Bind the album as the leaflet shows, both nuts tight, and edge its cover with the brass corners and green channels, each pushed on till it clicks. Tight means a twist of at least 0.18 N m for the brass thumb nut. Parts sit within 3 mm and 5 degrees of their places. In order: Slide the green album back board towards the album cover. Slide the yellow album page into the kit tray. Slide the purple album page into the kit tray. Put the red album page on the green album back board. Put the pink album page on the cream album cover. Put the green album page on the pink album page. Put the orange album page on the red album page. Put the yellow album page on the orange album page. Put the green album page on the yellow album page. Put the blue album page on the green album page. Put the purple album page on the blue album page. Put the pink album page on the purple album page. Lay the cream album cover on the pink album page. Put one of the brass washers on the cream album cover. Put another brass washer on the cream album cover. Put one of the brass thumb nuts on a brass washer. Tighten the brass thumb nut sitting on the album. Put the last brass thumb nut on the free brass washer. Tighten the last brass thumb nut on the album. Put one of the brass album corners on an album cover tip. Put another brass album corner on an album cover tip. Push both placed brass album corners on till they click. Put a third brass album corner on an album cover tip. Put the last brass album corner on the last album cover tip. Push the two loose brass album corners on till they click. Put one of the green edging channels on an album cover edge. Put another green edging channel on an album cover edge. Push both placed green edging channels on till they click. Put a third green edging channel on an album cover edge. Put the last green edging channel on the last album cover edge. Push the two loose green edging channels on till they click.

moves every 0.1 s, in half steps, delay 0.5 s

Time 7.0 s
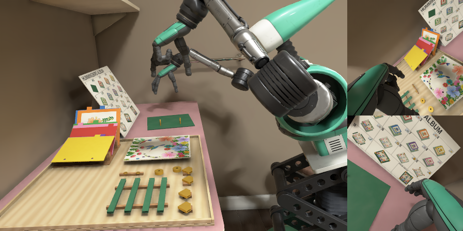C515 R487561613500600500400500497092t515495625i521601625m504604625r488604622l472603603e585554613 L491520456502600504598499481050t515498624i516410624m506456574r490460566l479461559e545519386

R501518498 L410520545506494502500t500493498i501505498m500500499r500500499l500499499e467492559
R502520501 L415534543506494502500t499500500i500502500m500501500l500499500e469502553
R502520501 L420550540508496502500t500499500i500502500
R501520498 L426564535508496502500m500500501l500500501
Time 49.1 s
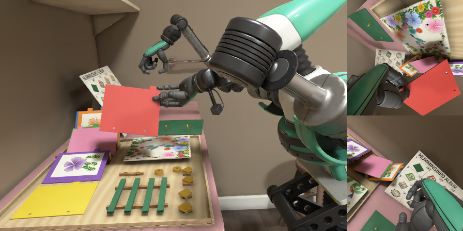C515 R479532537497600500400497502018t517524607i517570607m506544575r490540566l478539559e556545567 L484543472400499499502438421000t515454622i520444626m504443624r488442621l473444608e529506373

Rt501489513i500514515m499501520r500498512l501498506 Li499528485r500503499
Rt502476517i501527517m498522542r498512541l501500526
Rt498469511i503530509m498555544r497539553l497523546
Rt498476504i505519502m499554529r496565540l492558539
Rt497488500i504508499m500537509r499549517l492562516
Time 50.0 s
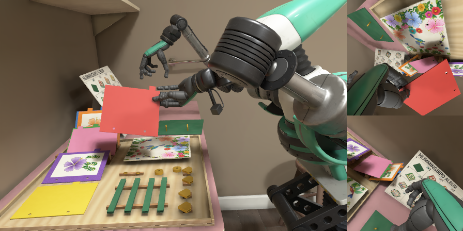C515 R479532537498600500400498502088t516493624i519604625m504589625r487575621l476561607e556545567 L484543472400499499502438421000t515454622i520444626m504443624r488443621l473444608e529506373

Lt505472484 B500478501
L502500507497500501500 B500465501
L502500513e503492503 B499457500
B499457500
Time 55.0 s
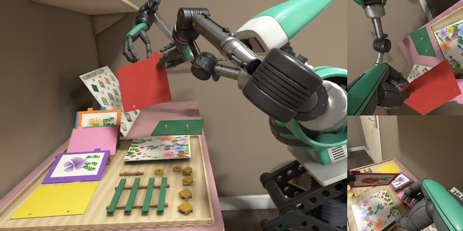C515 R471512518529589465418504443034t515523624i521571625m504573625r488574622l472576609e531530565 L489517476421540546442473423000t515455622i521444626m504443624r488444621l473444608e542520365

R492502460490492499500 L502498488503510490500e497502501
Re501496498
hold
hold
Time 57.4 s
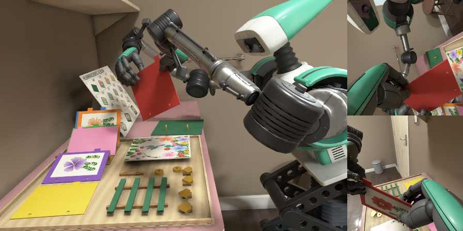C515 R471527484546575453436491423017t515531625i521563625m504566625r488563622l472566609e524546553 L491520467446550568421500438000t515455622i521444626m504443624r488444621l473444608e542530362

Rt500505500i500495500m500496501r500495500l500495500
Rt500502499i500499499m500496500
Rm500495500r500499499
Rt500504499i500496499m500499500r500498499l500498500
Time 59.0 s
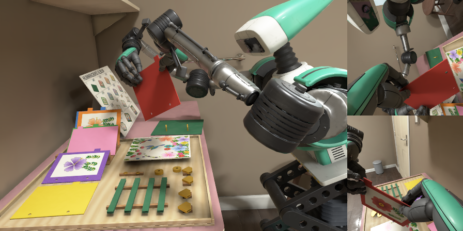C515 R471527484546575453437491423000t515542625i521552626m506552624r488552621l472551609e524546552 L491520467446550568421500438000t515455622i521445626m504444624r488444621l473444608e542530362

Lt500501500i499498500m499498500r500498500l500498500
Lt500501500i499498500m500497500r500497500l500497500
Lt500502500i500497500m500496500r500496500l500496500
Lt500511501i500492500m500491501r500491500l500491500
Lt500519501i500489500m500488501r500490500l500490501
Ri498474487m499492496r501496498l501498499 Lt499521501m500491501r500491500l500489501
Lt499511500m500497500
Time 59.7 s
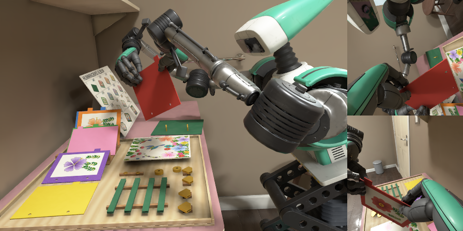C515 R471527484546575453437491423000t515542625i521552626m506552624r488551621l472550609e524546552 L491520467446550568421500438001t516458623i521442626m504442624r488442621l473443608e542530362

Lt500502500l500496500
Rt505540476i497472485r500498499l499500500 Lt500497500
hold
hold
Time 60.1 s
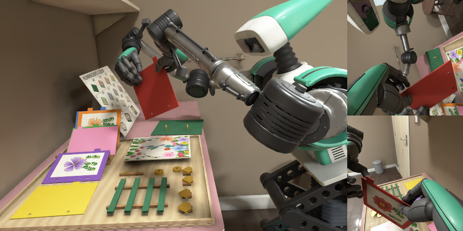C515 R471527483546575453437491423000t516542624i521554626m505552624r488550621l473549609e524546552 L491520467446550568421500438029t515475624i521432626m504430625r488432621l472432609e542530362

hold
hold
R500500506499502497500
R499502516495506490500
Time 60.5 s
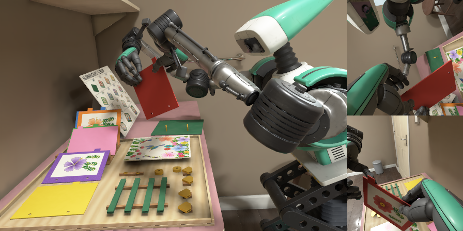C515 R471527484546575453437491423000t516542624i522553626m504552624r488551621l472549609e524546552 L491520467446550568421500438031t515477624i521430626m504431625r488430621l472428609e542530362

R499506529491510482500
R498510541487514475500 Lm500499500
R495510549484516472500
R496510551484518470500e522526538
R498506554484518470500e523522541 L509492490
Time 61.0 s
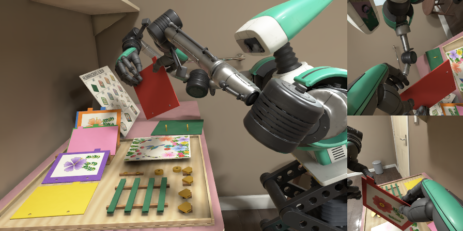C515 R471527485547573451435492425000t516542624i522553626m504552624r488551621l472549609e524547553 L491520467446550568421500438031t515476624i521430626m504431625r488430621l472428609e542530362

R502502555486520471500 L526478470
R503500556489520469500 L533476468500494494500
R505498558489520469500 L526490489500486485500
R506498561489520469500 L512510516498478479500
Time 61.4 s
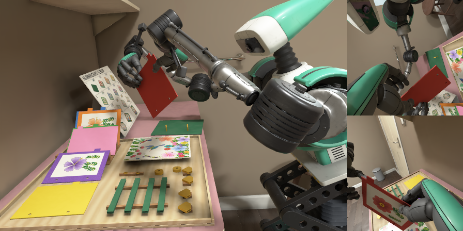C515 R471529493553559440427497432000t516542624i522553626m504552624r488551621l472549609e526551558 L491520467446550568421500438031t515476624i521430626m504430625r488430621l472428609e542530362

R507496563489522469500 L497526537498474474500
R509494564491522470500 L489534547498474472500
R513492565491522470500 L488536551498474472500
R515490566493522470500 L488534551498474472500e487474521
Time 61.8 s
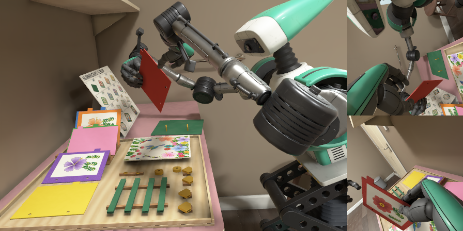C515 R471528506554538425417510445000t516542624i522553626m504552624r488551621l472549609e533557569 L496516462445552565425503434031t515476624i521430626m504430625r488430621l472428609e546530359

R517492566493522470500e547498544 L488534551498472472500
R521492565494522471500 L489534549498472474500
R526492565494524471500 L489534549500472475500
R528496565496524472500 L486536550500472473500
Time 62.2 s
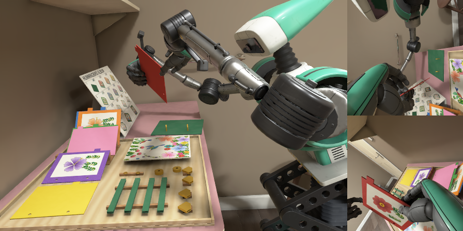C515 R473527519548520414413525458000t516542624i522553626m504552624r488551621l472549609e541560577 L494524471446565553441515421031t515476624i521430626m504430625r488430621l472428609e543528361

R528498563497524470500t504540476i496472485m501493497r500499500l500498500 L486536550498474472500
R530500564497524470500 L486536550498474474500
R535504563499524470500 L486536550498472474500e485458548
R537510562501524471500i496471485r500497499 L486534550498472472500e488454553
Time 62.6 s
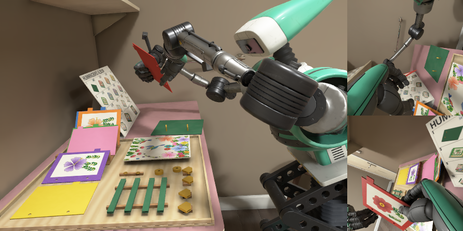C515 R476525533535506406414543471000t516542624i522553626m504552624r488551621l472549609e552559587 L492532481450576541462524411031t515476624i521430626m504430625r488430621l472428609e540521367

R540514559501524471500 L484534550498472472500e486460557
R541520557503524471500 L484538550498472474500
R542526553503522471500 L484538550498472474500
R543534549505522472500 L485536548498472474500
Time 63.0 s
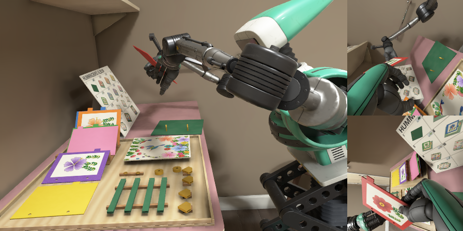C515 R481525545519499402421559484000t516542624i522553626m505552625r488551621l472548609e563557593 L489539490458585532483527405031t515476624i521430626m504430625r488430621l472428609e537516374

R544542545507524471500e588400488 L485534548498472474500
R544550545507526471500e572444485 L483536547498472474500
R543562543507526471500e561478488 L482538549498472472500
R542576538509524471500e552494489 L482540549498472472500
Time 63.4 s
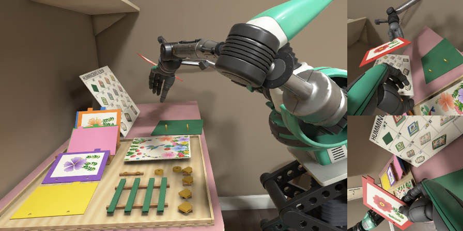C515 R490529559498497400435576499000t516542624i522553627m505552625r487550621l472548609e588542600 L487549502473594522511525404031t515476624i521430626m504430625r488430621l472428609e533507389

R540584532511522472500e545494489 L482538549500472475500
R538592525511522472500 L485536548500474475500
R534598517511520472500 L485536548498474474500
R527594513512518476500 L484536545498474474500
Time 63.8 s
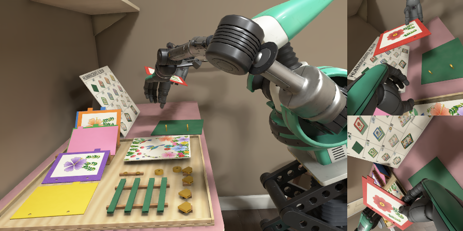C515 R499541569480504402454588513000t516542624i522553627m505552625r487550621l472548609e604527597 L484557512489598516535519408031t515476624i521430626m504430625r488430621l472428609e530504404

R522582509510516480500t503540476i496471484l501499499 L485534541498476479500
R517556505509510486500 L491524529498482485500
R508524502504504493500 L496510513500492494500
L499500502
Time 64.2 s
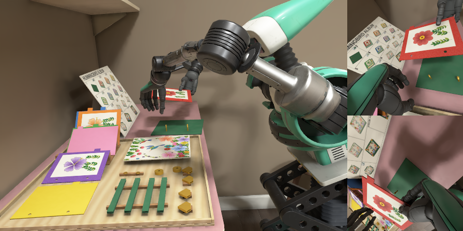C515 R506561574466516407476594525000t516542624i522553627m505552625r487550621l472548609e613524594 L482565523506599514556508417031t515476624i521430626m504430625r488430621l472428609e527506418

hold
hold
R507506485500502500500 L500500500500500500500
R513512473502506501500
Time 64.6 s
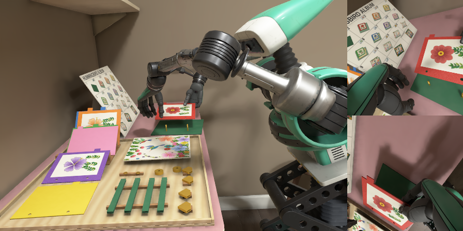C515 R509574576461525411488594531000t516542624i522553626m505552625r487550621l472548609e614521592 L480570529516598514566500425031t515476624i521430626m504430625r488430621l472428609e525511427

R515514467502508501500
R512514468503506499500
R508510482
R504502495500502500500
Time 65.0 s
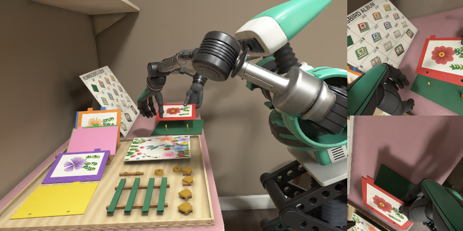C515 R509574575460525412489594532000t516542624i522553626m505552625r487550621l472548609e614521592 L480570529515598514566500425031t515476624i521430626m504430625r488430621l472428609e525510427

hold
hold
R500500500500498500500
R500504500
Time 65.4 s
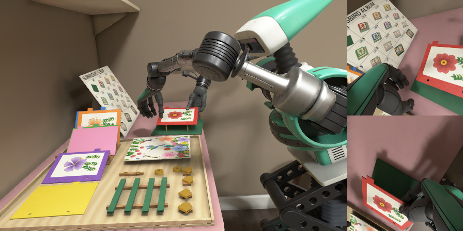C515 R512577569457527414491594534000t516542624i522553626m505552625r487550621l472548609e617518590 L480570529516598514566500425031t515476624i521430626m504430625r488430621l472428609e525511427

R500508500
R500508500502500501500
R500508500
R503510499
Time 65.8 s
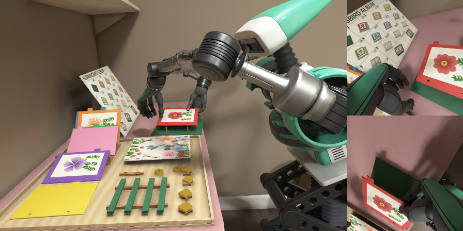C515 R512577569456526414491594533000t516542624i522553626m505552625r487550621l472548609e618518590 L480570529516598514566500425031t515476624i521430626m504430625r488430621l472428609e525511427

Rt502539477i496470484r501498500
hold
hold
R500488500
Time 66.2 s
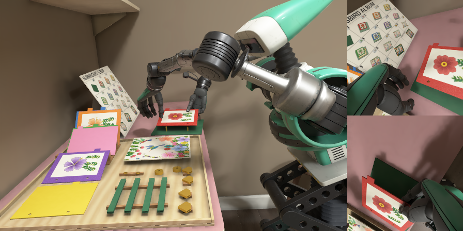C515 R511579569457527414490594534000t516542624i522553626m505552625r487550621l472548609e617518590 L480570529516598514566500425031t515476624i521430626m504430625r488430621l472428609e525511427

R500480500
hold
R500494500
hold
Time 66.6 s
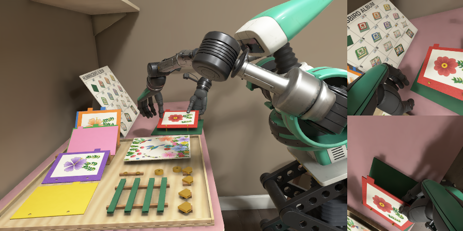C515 R512580569457527414490594534000t515542624i522553626m505552625r488550622l472548609e617518590 L480570529516598514566500425031t515476624i521430626m504430625r488430621l472428609e525511427

hold
R500500500
R501502503
R501506503
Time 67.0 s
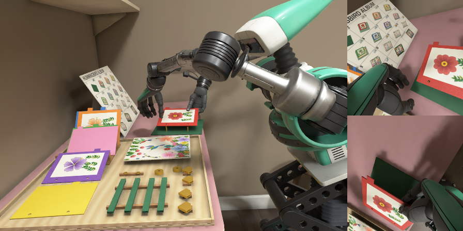C515 R512577569457527414490593534000t515542624i522553626m505552625r488550622l472548609e617518590 L480570529516598514566500425031t515476624i521430626m504430625r488430621l472428609e525511427

R499508502
R500510500
R500510500
hold
Ri496470483r500497499l501498499
hold
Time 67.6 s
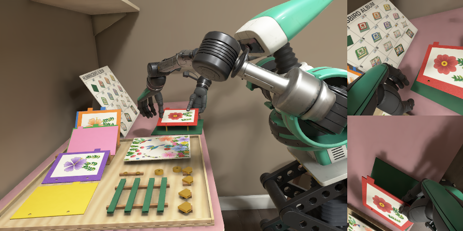C515 R512578570457527414490594534000t515542624i522553626m505552625r488550622l472548609e617518590 L480570529516598514566500425031t515476624i521430626m504430625r488430621l472428609e525511427

hold
Rt500521491i498484493m500497498r500499499l500499500
Rt500501500i500501500m500501500r500501500l500501500
Rt500499500i500501500
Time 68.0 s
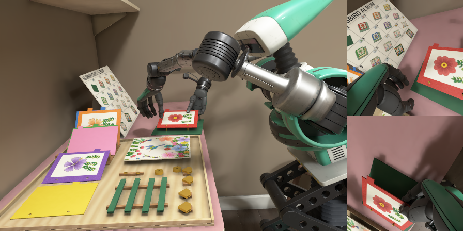C515 R511580570457527414490594534000t515542624i522553626m505552625r488550622l472548609e617519591 L480570529516598514566500425031t515476624i521430626m504430625r488430621l472428609e525511427

Rt500499500i500501500m500502500r500502500l499502500
Rt500499499i500501500m500502500r500503500l500503500
Rt500498499i500502500m500503500r500504500l500504500
Rt499492499i500512500m500509500r501509500l500513501
Rt499491499i499510498r500509500l499510500
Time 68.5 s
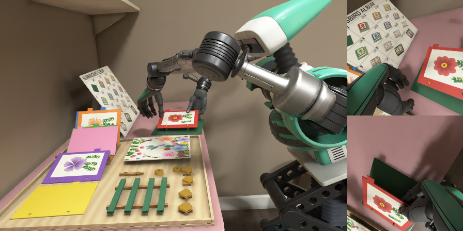C515 R511580570457527414490594534000t516540625i522555627m505553625r487551622l473549609e617518591 L480570529516598514566500425031t515476624i521430626m504430625r488430621l472428609e525511427

Rt499493500i499505498m499505500r500508500l500510500
Rt500497500i500499499l500505500
hold
R502500501l500502500
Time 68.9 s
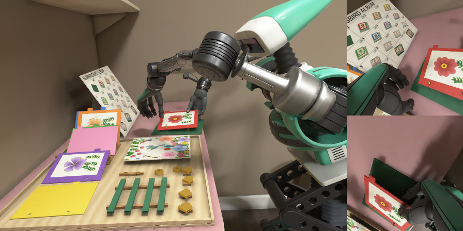C515 R511580570457527414490594534006t516537624i522559627m505557625r488556622l472554609e617518590 L480570529516598514566500425031t515476624i521430626m504430625r488430621l472428609e525511427

R505500504i500499500m500500501
R508498509
R517498520
R527500534
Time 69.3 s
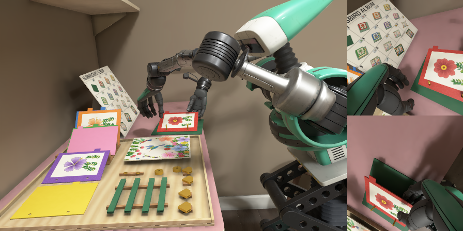C515 R511580570457527414490593534018t515530624i521564625m504563625r488563622l472564609e617518590 L480570529516598514566500425031t515476624i521430626m504430625r488430621l472428609e525511427

R537496543
R541490544
R538472533e535510488
R533446515e540514485
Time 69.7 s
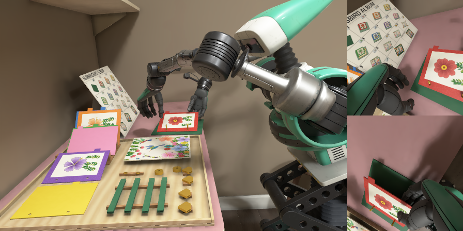C515 R513580571457527414490593534017t515530624i521563625m504563626r488563622l472565609e617518590 L480570529516598514566500425031t515476624i521430626m504430625r488430621l472428609e525511427

R525444501e531510487
R512470495
hold
L500500500
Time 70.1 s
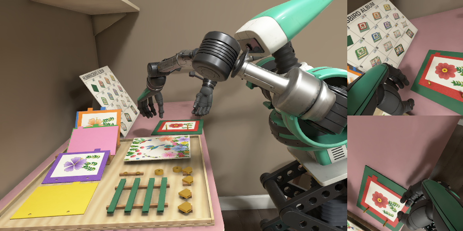C515 R521577580457527414490593534017t515530624i521563625m504563626r488563622l472565609e624518587 L480570529516598514566500425031t515476624i521430626m504430625r488430621l472428609e525510427

hold
R502498501t504502501i500504501m500501500
Rt526514497i501522502m499515504r500505501l500501500
Rt545531485i503552493m499547503r498527503l497510501
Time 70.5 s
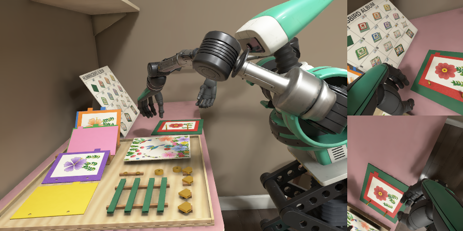C515 R525570580457527414490593534017t515530624i521563625m504563626r488563622l472565609e629519585 L480570529516598514566500425031t515476624i521430626m504430625r488430621l472428609e525510427

Rt546547469i505567477m500573488r496555495l492529497
Rt522554458i504553474m501566479r496566481l488546485
Rt499545462r497553473l490541480
Rt491526477i501509491m501514489l495528480
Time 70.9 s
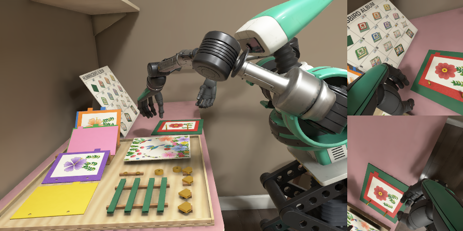C515 R525570581457527414490593534019t523533625i521570627m504566627r488564622l472566609e629520585 L480570529516598514566500425031t515476624i521430626m504430625r488430621l472428609e525510427

Rt495510490i500501499m500509492r499510491
Rt498497505i501493507m500483508r500493506l500503497 L499500502
Rt492488515i502486512m500434507r503451523l503477514
Rt483482518i502475517m501404472r506405502l512433511
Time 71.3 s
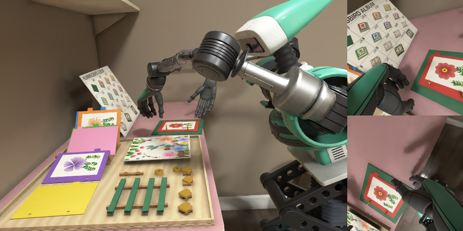C515 R525570580457527414490593534030t567591583i526638603m504637617r483634608l461610598e629520585 L480570529515598514566500425031t515476624i521430626m504430625r488430621l472428609e525510427

Rt475481514i502480512m501424441r507407455l517419478
Rt481490507i501487507m501468444r506445441l513444453
Rt490497500i500493503l508480460
Rt497498500m500501492l503499484
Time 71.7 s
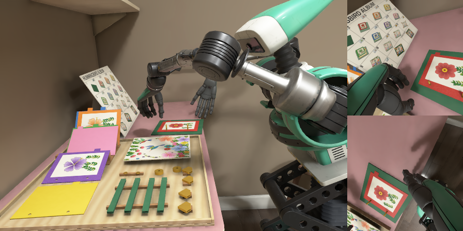C515 R525570581457527414490593534018t560599578i527636605m505630620r483638604l460620588e629520585 L480570529516598514566500425031t515476624i521430626m504430625r488430621l472428609e525510427

Rr500501494l501501495
R500500494503494503500t499497501l500501496
R498502485510482507500
R498502480518472510500t499499500
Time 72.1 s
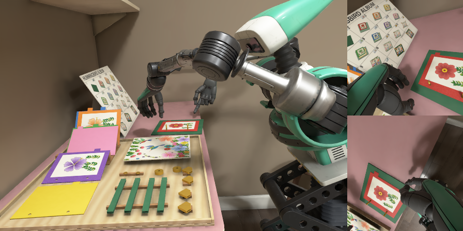C515 R525570581457527414490593534000t534581595i529612620m506540567r490537564l477536560e629520585 L480570529516598514566500425031t515476624i521430626m504430625r488430621l472428609e525510427

R500502479520470510500
R501502477520472510500
R499502477519472512500
R499502477519470512500
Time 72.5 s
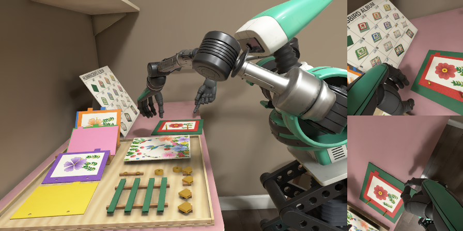C515 R525570579461529412486592537000t533579594i529610621m506540564r490538559l478537555e628520586 L480570529515598514566500425031t515476624i521430626m504430625r488430621l472428609e525510427

R499504477520470510500
R499502477520472510500
R500502475519472512500
R500502475519472512500
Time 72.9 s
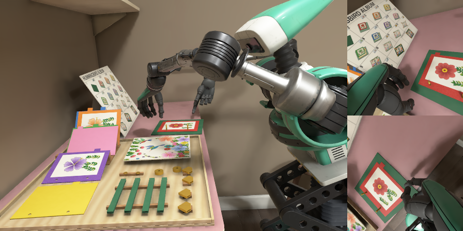C515 R525571575476538411472585544000t533578594i529610621m506540564r490538559l478537554e627521586 L480570529516598514566500425031t515476624i521430626m504430625r488430621l472428609e525510427

R500502475518470510500
R501502475518470510500
R501504475519472512500
R500502475519472512500
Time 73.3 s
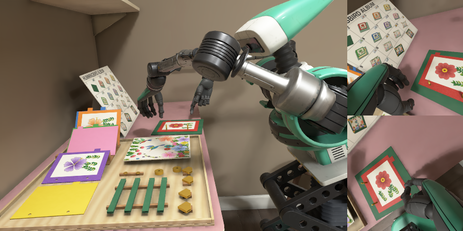C515 R525573569493552415453574548000t533578594i529610621m506540564r490538559l478537554e626522588 L480570529516598514566500425031t515476624i521430626m504430625r488430621l472428609e525510427

R500502475520472510500
R501502475520472510500
R501502475519470512500
R502502473517470512500
